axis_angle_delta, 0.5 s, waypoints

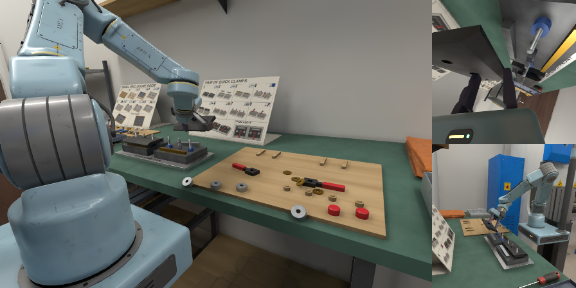R 506 178 115, 49 47 -74, -83 -2 -56, 42. Base. Camera -61 -343 267, 79 55 -28, 56 -83 -6

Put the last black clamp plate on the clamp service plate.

position: -0.9 1.8 0.0; rotation: 0.24 0.97 0.01 2.4; gripper: 3.1
base: 0.0 0.0 0.0
